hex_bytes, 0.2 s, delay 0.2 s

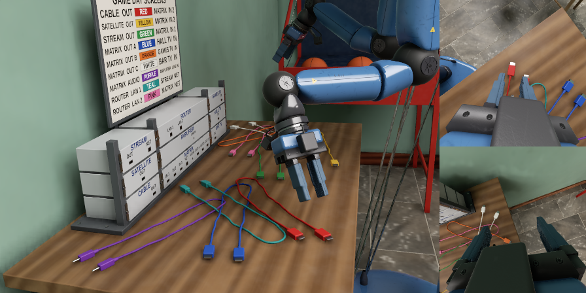R 227 193 1711, -51 82 27, 47 0 88, 94. L 165 362 808, 21 87 -45, -91 0 -42, 32. Base. Camera 446, -2 30 95, 100 6 0

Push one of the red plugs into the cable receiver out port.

8008008008008008000007B67F684E800800800A83800800800
